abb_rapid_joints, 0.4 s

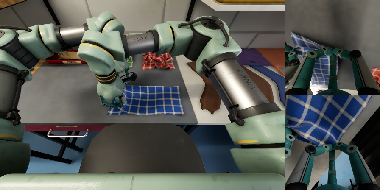R joints 101 -3 -89 103 -113 107 74, 348 109 830, -1 -1 -100, -100 3 1, 0, tips 0 -7 142, 7 0 142, -9 3 143. L joints 98 28 -90 101 -116 115 65, 468 109 829, -8 0 -100, 87 49 -6, 1, tips 0 11 144, 7 -2 141, -8 -2 142. Torso joints 178. Base. Head 0 52. Camera 101 1 1207, 62 0 -79, 0 -100 0
T_ROB_R: MoveAbsJ [100.9,-3.3,-88.9,103.5,-113.2,107.0,74.2], vmax, fine, tool0;
T_ROB_R: g_MoveTo 0.0;
T_ROB_R: Set_thumb [0.0,-7.3,142.3];
T_ROB_R: Set_index [7.0,0.0,141.7];
T_ROB_R: Set_middle [-8.7,3.0,142.7];
T_ROB_L: MoveAbsJ [98.3,28.3,-90.0,101.3,-116.4,115.1,64.5], vmax, fine, tool0;
T_ROB_L: g_MoveTo 1.4;
T_ROB_L: Set_thumb [0.0,10.6,143.6];
T_ROB_L: Set_index [7.0,-2.2,140.6];
T_ROB_L: Set_middle [-7.9,-2.3,141.8];
Set_torso [177.6];
Set_base [0.0,0.0,0.0];
Set_head [-0.1,51.5];

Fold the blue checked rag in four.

T_ROB_R: MoveAbsJ [99.4,-3.8,-91.5,102.9,-113.9,103.7,65.6], vmax, fine, tool0;
T_ROB_R: g_MoveTo 19.0;
T_ROB_R: Set_thumb [0.0,10.1,130.9];
T_ROB_R: Set_index [-18.2,-10.3,122.1];
T_ROB_R: Set_middle [18.0,-10.3,121.3];
T_ROB_L: MoveAbsJ [97.0,24.7,-94.6,87.9,-109.7,120.4,51.9], vmax, fine, tool0;
T_ROB_L: g_MoveTo 15.7;
T_ROB_L: Set_thumb [0.0,-9.8,130.0];
T_ROB_L: Set_index [-17.0,9.4,122.4];
T_ROB_L: Set_middle [16.2,9.7,121.7];
